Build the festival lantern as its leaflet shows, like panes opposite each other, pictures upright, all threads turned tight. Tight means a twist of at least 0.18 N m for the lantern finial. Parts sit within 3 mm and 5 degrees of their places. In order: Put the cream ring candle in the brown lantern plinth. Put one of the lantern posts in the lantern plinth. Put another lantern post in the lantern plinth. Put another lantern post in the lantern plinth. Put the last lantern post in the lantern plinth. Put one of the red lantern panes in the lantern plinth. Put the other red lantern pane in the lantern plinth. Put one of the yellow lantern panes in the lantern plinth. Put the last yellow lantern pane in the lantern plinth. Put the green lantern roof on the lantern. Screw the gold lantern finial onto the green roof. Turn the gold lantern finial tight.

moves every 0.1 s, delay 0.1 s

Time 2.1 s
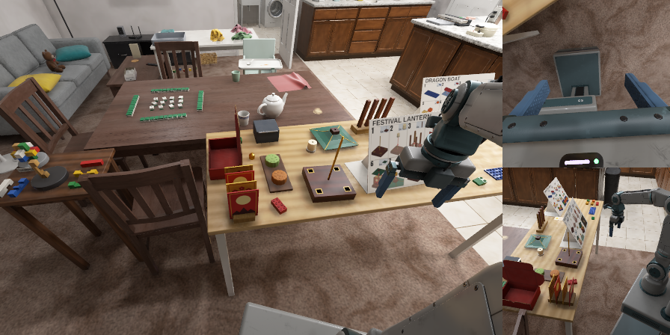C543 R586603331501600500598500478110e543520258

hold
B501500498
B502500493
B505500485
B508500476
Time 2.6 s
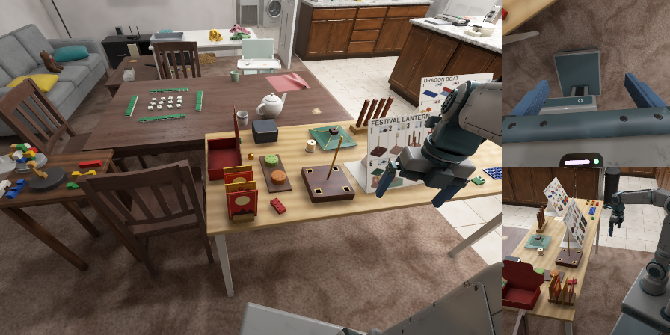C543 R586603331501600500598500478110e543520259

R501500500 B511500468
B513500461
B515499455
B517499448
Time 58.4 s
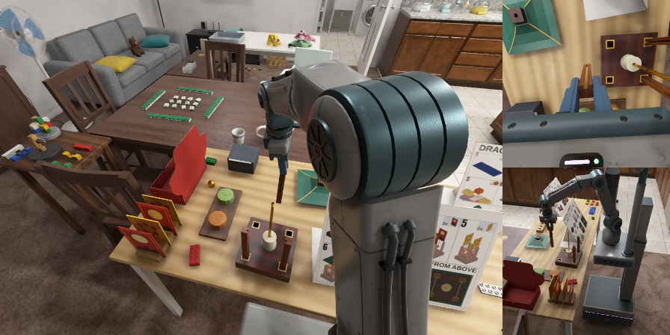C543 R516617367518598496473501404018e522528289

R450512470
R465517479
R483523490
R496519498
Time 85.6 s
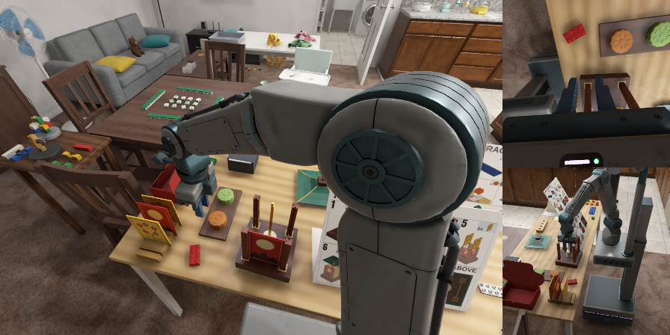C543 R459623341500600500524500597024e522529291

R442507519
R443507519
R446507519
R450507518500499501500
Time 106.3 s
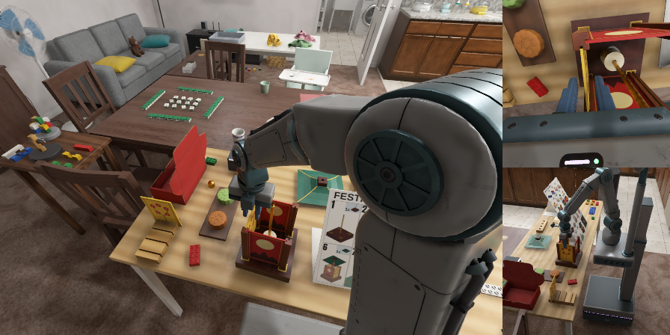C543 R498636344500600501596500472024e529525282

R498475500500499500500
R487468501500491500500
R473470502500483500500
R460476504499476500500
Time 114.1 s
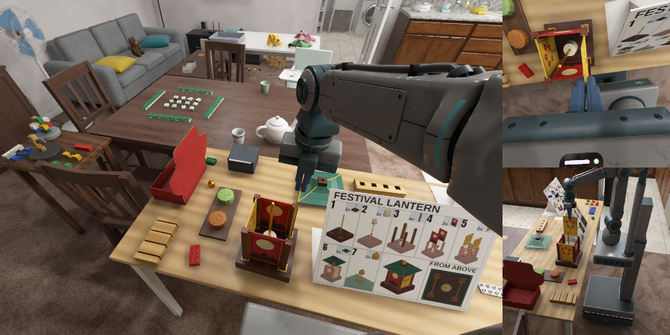C543 R526598336499600500596501471002e541520251

R500524500
R500534500
R500542501
R500544501500500499500
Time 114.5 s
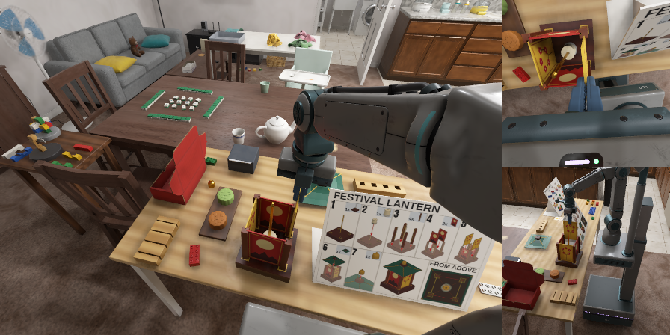C543 R526611336500600500596501471002e540520256

R500546500
R500544500
R500538500
R500530500
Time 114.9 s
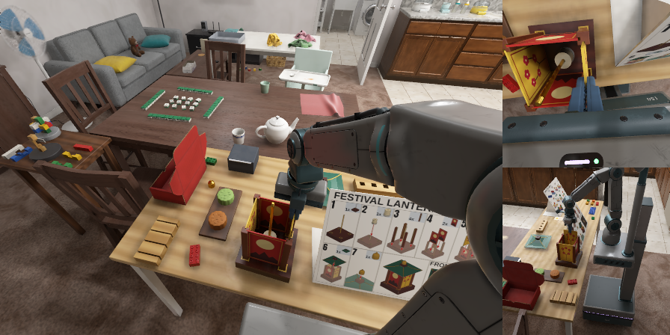C543 R526629336500600500596500472002e539521265

R500522500
R500516500
R500508500
hold
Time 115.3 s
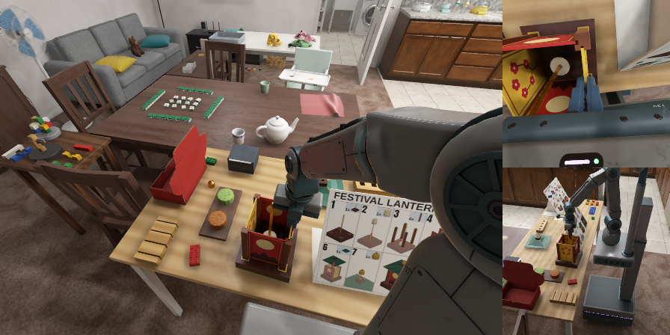C543 R526636336500600500596500472002e538521270

hold
R501502501500500500522
hold
hold
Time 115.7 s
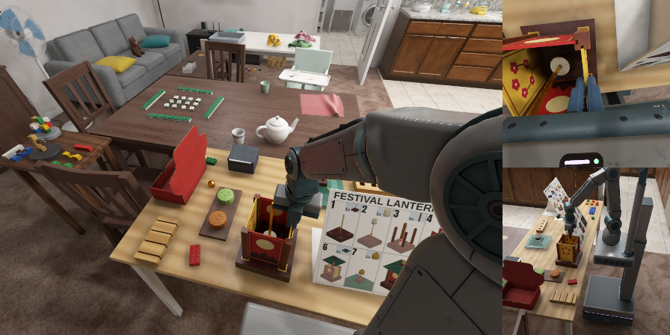C543 R526636336500600500596500472024e538521270

hold
hold
hold
hold
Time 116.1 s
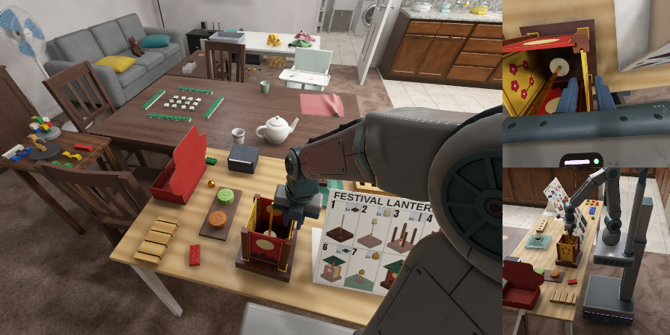C543 R526637336500600500596500472024e538521270

R500487500
R500474503500500500510
R501468517
R504472535500500500512
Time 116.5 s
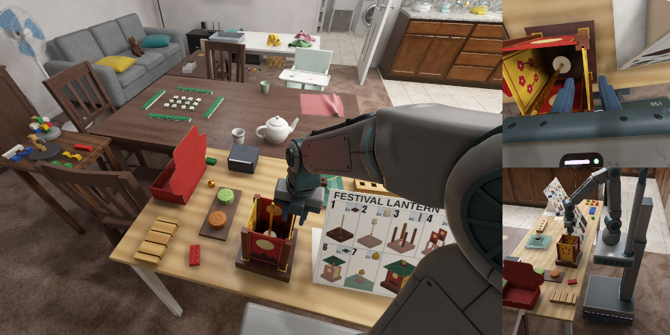C543 R526628339500600501596500472034e539521267

R507479551
R510485558500500500510
R513493560
R518502560500500501504
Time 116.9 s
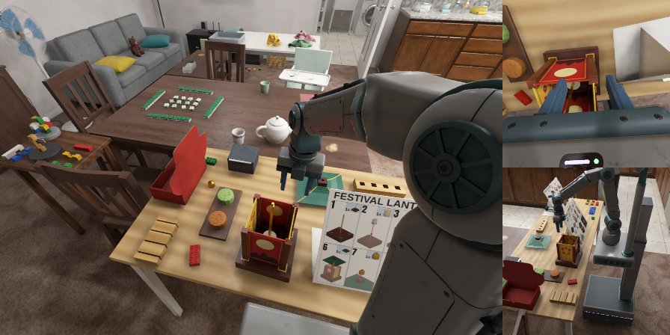C543 R530621361501600500596499471056e538524283

R524512557
R530521552
R533528546e505524546
R535533541501499500500
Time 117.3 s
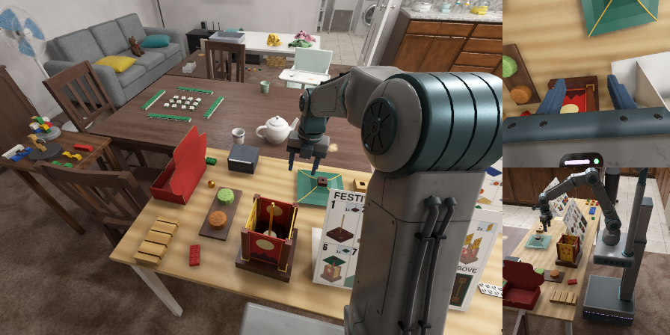C543 R541628383500600499596500471060e540533304

R538534538501497500500
R540534537501496500500
R541532534501494500500
R539529531501493500500
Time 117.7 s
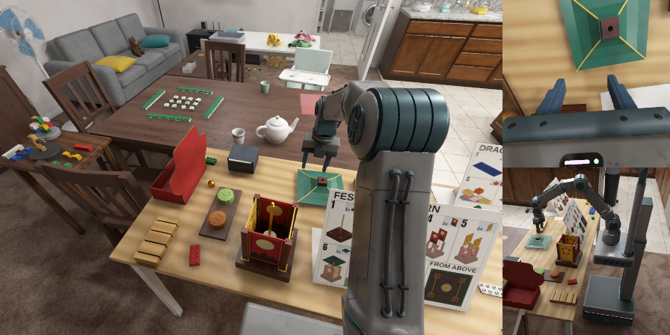C543 R557642398500600499597500477060e547546320

R533522524501494501500
R525516518501495501500
R513508509501497500500
hold
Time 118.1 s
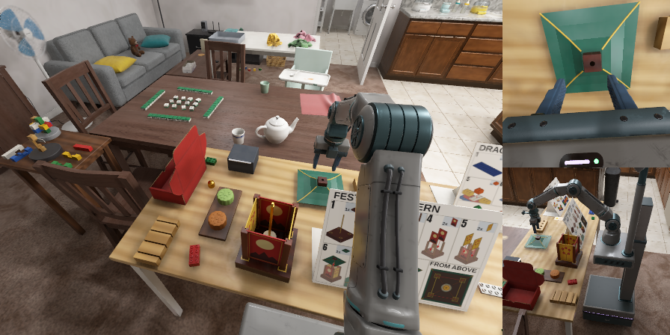C543 R568649406499600500599501484060e553554328

R500500500
hold
R500502500
R502510500
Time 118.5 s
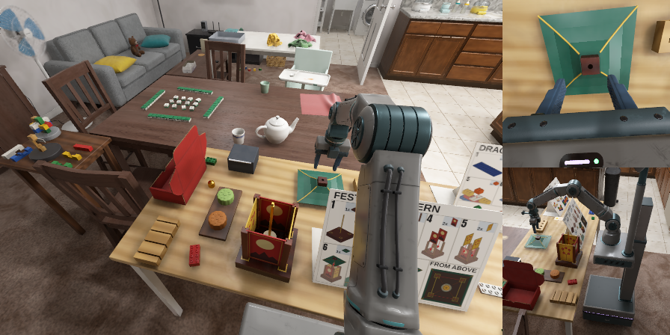C543 R568649406500600500599500484060e553554328

R504520500
R505527500
R504529500
R503529500
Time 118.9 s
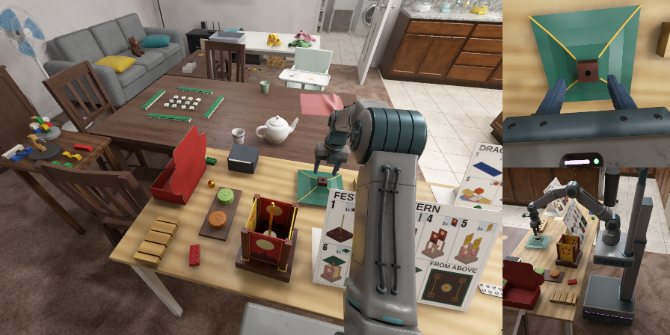C543 R570659406500600500599500485060e555558331

R502527500
R501522500
R500516499
R500508500
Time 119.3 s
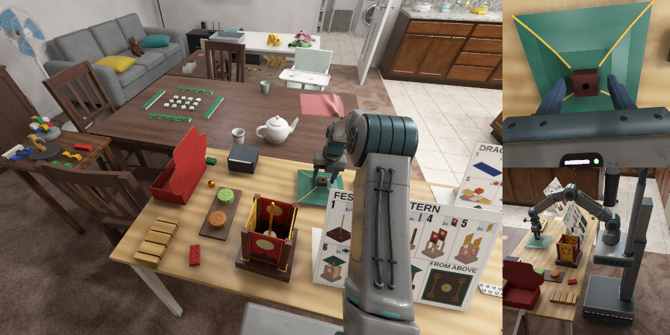C543 R570669406500600500599500485060e556563334

hold
hold
hold
R500500500500500500460
R500500500500500500460
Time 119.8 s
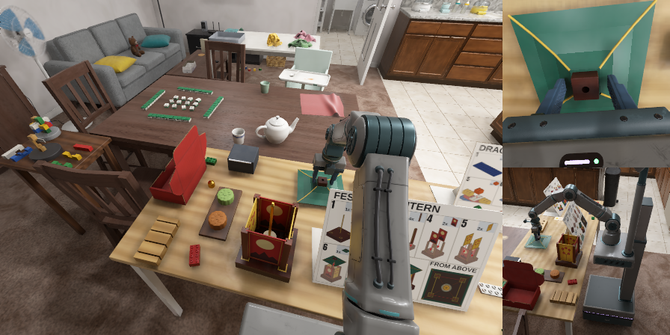C543 R570669406500600500599500485059e556563334

R500500500500500500460
R501500499500500500490
R501500499500500500490
R500500500500500500490
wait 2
R500500500
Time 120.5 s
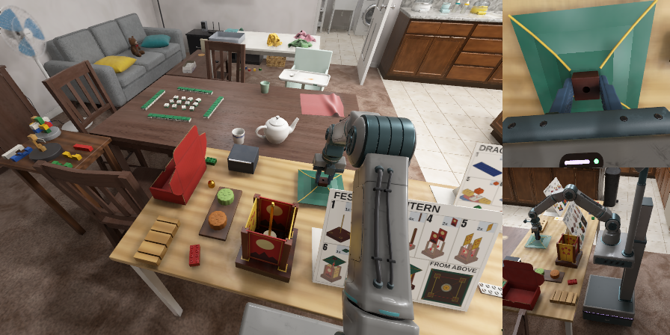C543 R570669406500600500599500485036e555563334

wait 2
R500488500
R500474499
R500458497
R499449493
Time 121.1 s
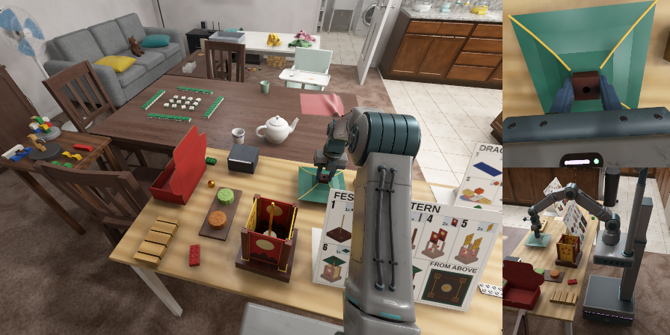C543 R570660405500600500599500485036e555558331

R498443490
R497440488
R497438487
R497438486
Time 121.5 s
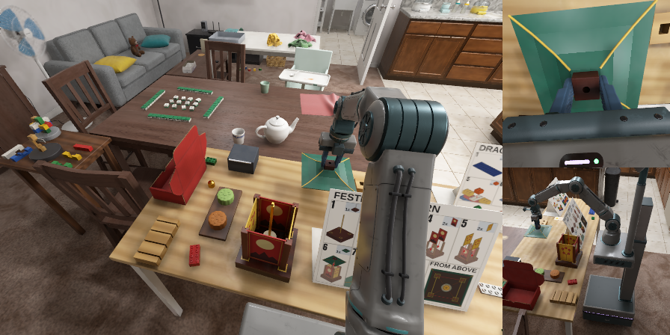C543 R569636401500600500599500484036e553547320

R497439486500499500500
R497439486
R496440482
R496442477
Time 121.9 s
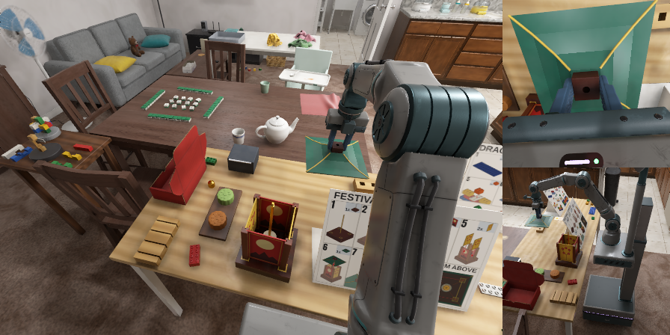C543 R568611394500600500599500485036e551537309

R494448468500501499500
R493456459
R492467450499501500500
R491476444499501500500
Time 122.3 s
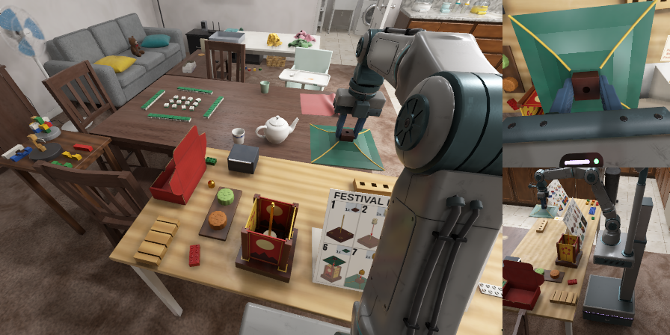C543 R565593378500600501599500484036e548528292

R491486441
R491491439500502500500
R491494438
R491496438499502500500
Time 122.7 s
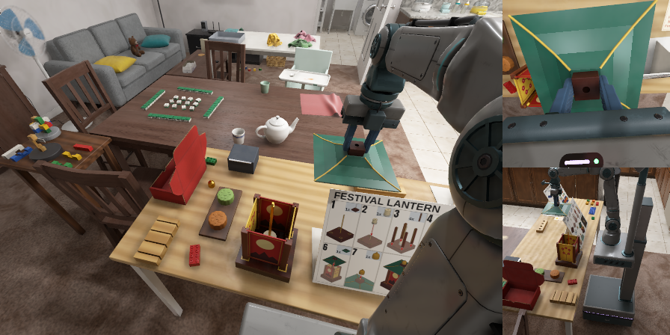C543 R561588353500600501598500481036e543521268

R490498438499502500500
R490502439499502500500
R490511444499503500500
R490520453499505500500
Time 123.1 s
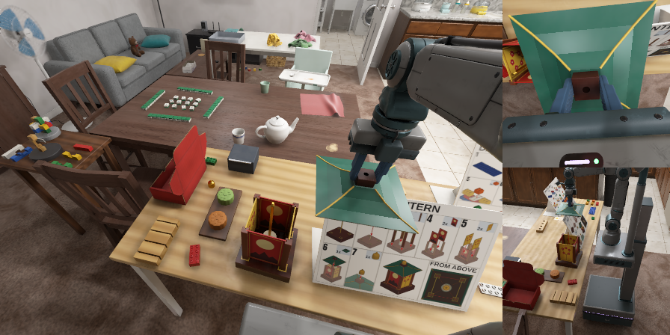C543 R557590329500600501598500478036e539521244

R492526471500505500500
R494525487500504500500
R497516497
hold
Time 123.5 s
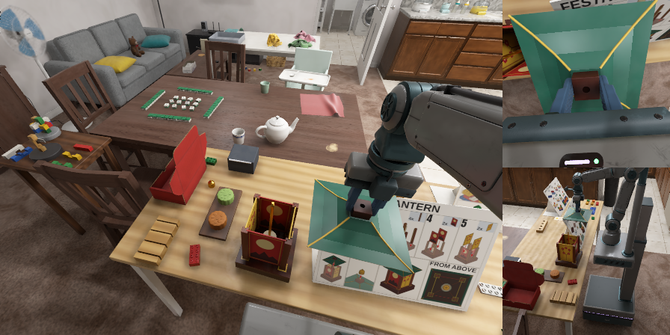C543 R554599320500600500596500473036e537522236

hold
hold
R490489503499500501500
R478479507
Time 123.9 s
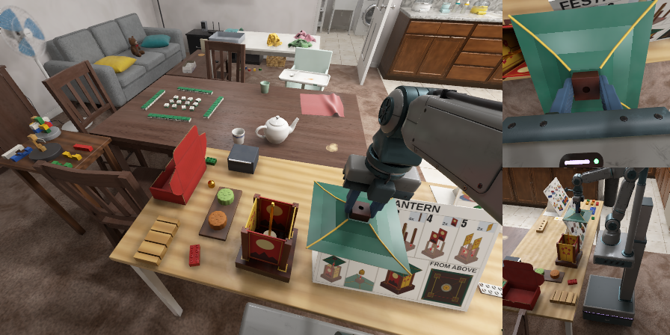C543 R553598321499600500596501472036e537522237

R462475514
R451477519
R444483523
R442490525
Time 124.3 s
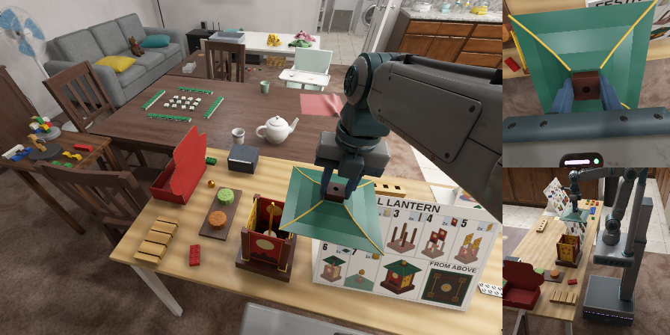C543 R534589328500600499596500472036e538521242

R444505526
R449519526499500501500
R463530521
R477533515
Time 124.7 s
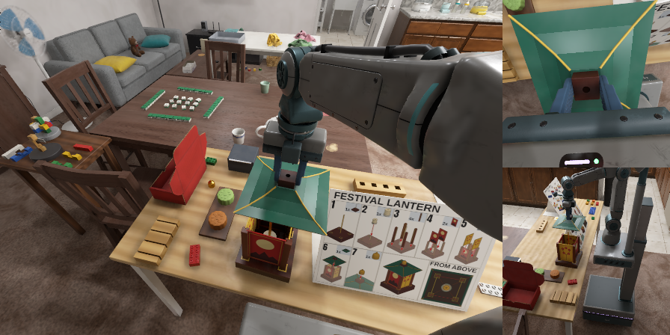C543 R514595338499600498596500472036e538520256

R490528507
R497521502500500501500
R500515500
R501512500
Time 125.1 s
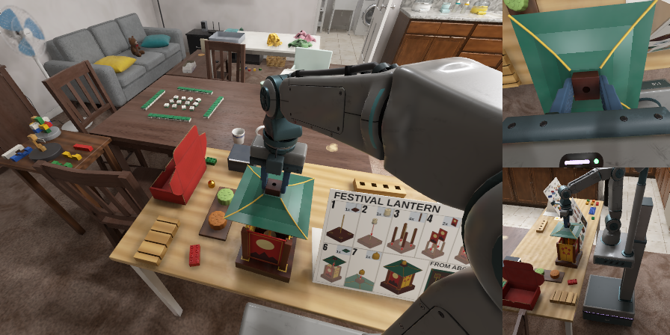C543 R511605340498600498596501472036e538520262

R501510500
R501509499
R500506499
hold
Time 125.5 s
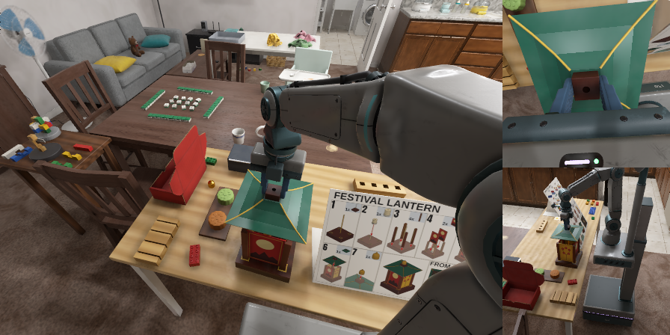C543 R511608340499600498596501472036e538521263

hold
hold
R500508500
R500518500
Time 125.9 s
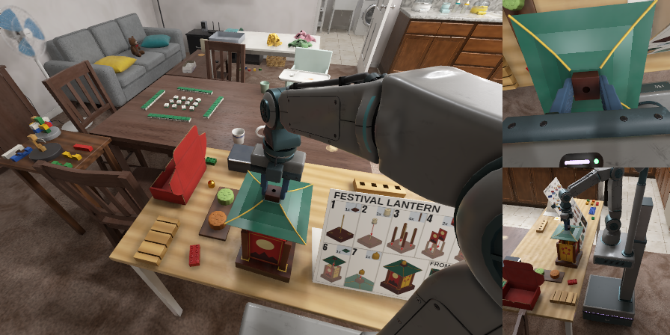C543 R511610340499600498596501472036e538521263

R500524500
R500524500
R500519500
R500515501
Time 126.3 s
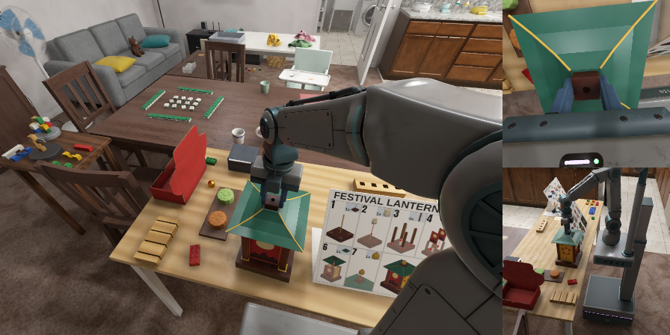C543 R511619340499600498596501472036e538521268

R500511501
R500510501
R500506501
hold
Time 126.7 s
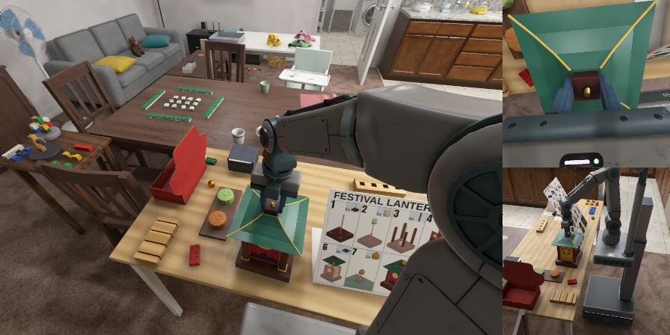C543 R511623340499600498596501473036e538521270

hold
R500501501500500500520
hold
hold
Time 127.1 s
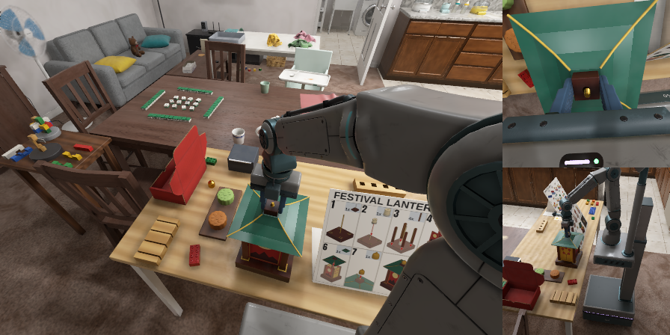C543 R511623340499600499596501473036e538521270

hold
hold
R500501500
hold
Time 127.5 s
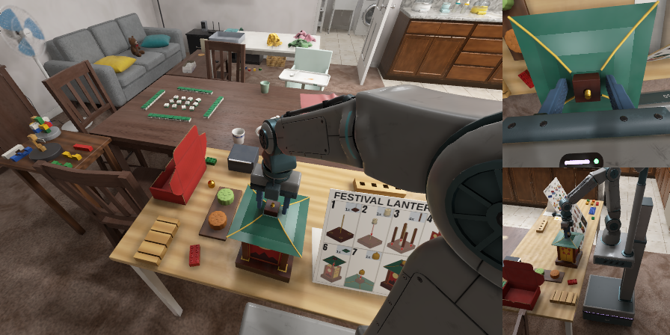C543 R511623340499600499596501473056e538521270

hold
hold
R500486500
R499474501500499500500
R495470510500493501500
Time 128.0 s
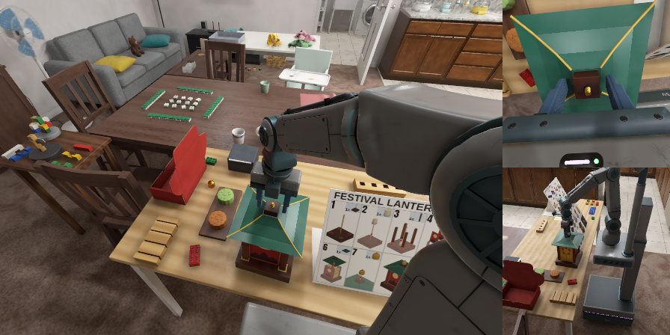C543 R511618340499600499596501473056e538521267

R489476522500486500497
R481490538500478500500
R475504549501472500500
R472515554501469501500
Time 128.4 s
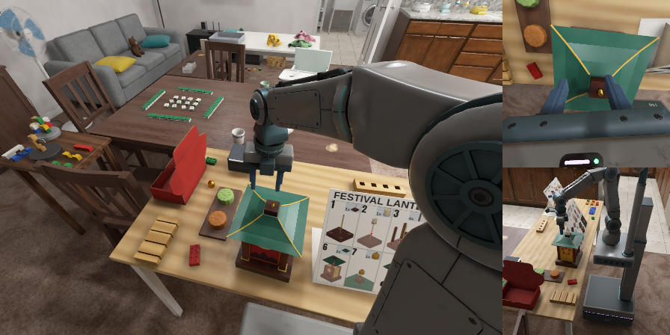C543 R504613354499600498600501502053e537523280

R470520555501469501500
R469525552501471500500
R469531549501473500497
R468537545501477501500
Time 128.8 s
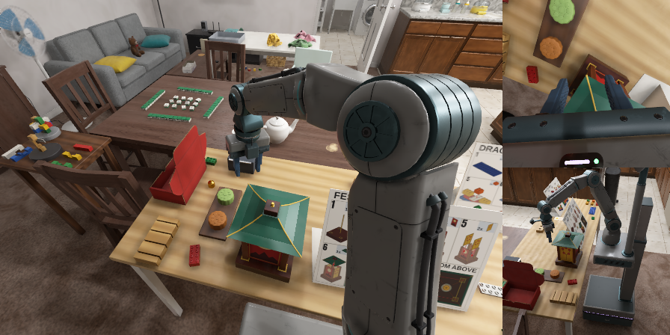C543 R491623376500600498590501543050e533535306

R469542541501480501500
R468545537502482501500
R467547535502483501500
R465546533502480501500
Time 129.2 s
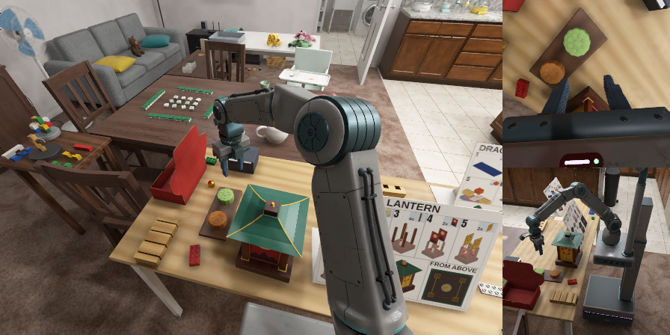C543 R478641392500600499575501566050e525552325

R463544532501476501500
R461538529501471501500
R462531526502469501500
R466523521502472501500
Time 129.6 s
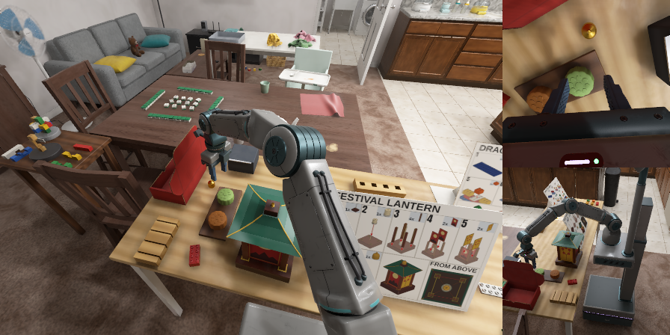C543 R462657404500600499544501590050e514574337

R473516515501476501500
R485508508501486500500
R495503503501495500500
hold
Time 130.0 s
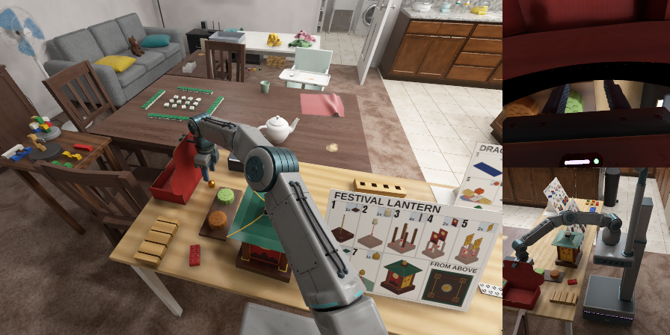C543 R455661408500600500523500597050e507586340

hold
hold
R499499500
Re494497496
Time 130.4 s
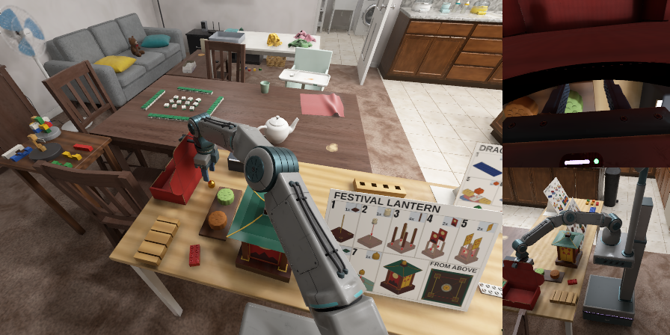C543 R455661408500600500523500597050e507585340

Re490495494
hold
Re496498497
hold
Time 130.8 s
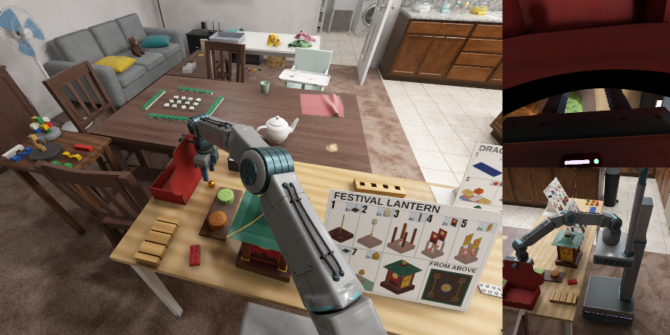C543 R455661408500600500524500597050e504584338

hold
hold
hold
R500501500
Re500497500
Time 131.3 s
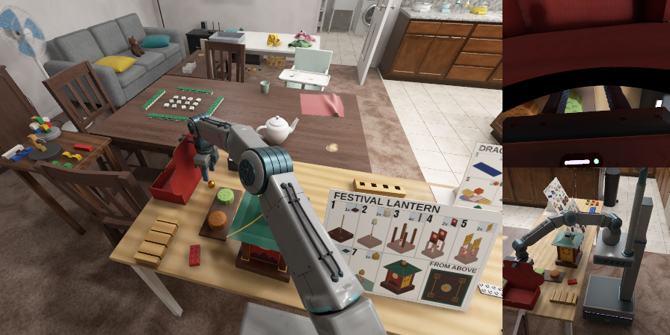C543 R455661408500600500524500597050e504584338

Re500494501
Re499491501
Re499491502
Re499489502
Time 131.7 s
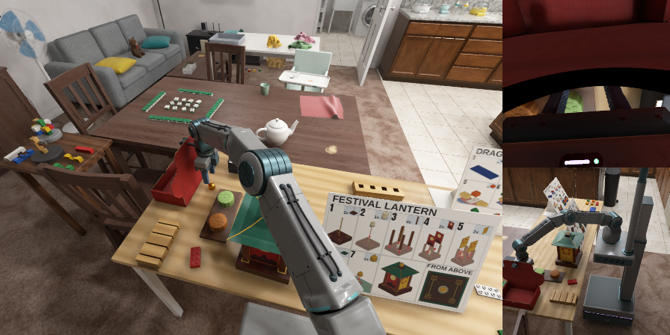C543 R455667408500600500523500597050e504587339

Re500490502
R500500499e500491502
Re500494501
hold
